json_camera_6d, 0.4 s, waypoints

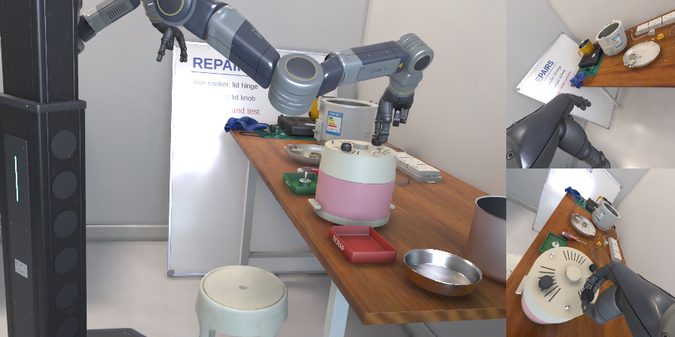R 324 -81 1185, -10 96 27, 15 -26 96, 18, tips 15 31 124, 24 65 126, 6 64 125, -10 43 56, -22 42 51. L -273 -371 1592, -9 96 28, -55 18 -81, 96, tips 15 12 123, 23 -106 124, 6 -106 125, -10 -40 66, -21 -39 60. Base. Camera 460, 9 -96 -28
{"right": {"position": [0.324, -0.081, 1.185], "rotation": [-0.984, -0.133, 0.115, 0.146, -0.257, 0.955], "gripper": 0.018, "thumb": [0.015, 0.031, 0.124], "index": [0.024, 0.065, 0.126], "middle": [0.006, 0.064, 0.125], "ring": [-0.010, 0.043, 0.056], "little": [-0.022, 0.042, 0.051]}, "left": {"position": [-0.273, -0.371, 1.592], "rotation": [0.830, 0.226, -0.510, -0.551, 0.183, -0.814], "gripper": 0.096, "thumb": [0.015, 0.012, 0.123], "index": [0.023, -0.106, 0.124], "middle": [0.006, -0.106, 0.125], "ring": [-0.010, -0.040, 0.066], "little": [-0.021, -0.039, 0.060]}, "base": [0.000, 0.000, 0.000]}

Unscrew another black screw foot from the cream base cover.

{"right": {"position": [0.343, -0.083, 1.208], "rotation": [-0.609, -0.275, 0.744, 0.787, -0.093, 0.610], "gripper": 0.005, "thumb": [0.017, 0.046, 0.119], "index": [0.023, 0.055, 0.123], "middle": [0.006, 0.058, 0.122], "ring": [-0.010, 0.043, 0.056], "little": [-0.021, 0.041, 0.051]}, "left": {"position": [-0.274, -0.371, 1.593], "rotation": [0.830, 0.225, -0.511, -0.551, 0.184, -0.814], "gripper": 0.096, "thumb": [0.015, 0.012, 0.123], "index": [0.023, -0.106, 0.124], "middle": [0.006, -0.106, 0.125], "ring": [-0.010, -0.040, 0.066], "little": [-0.021, -0.039, 0.060]}, "base": [0.000, 0.000, 0.000]}
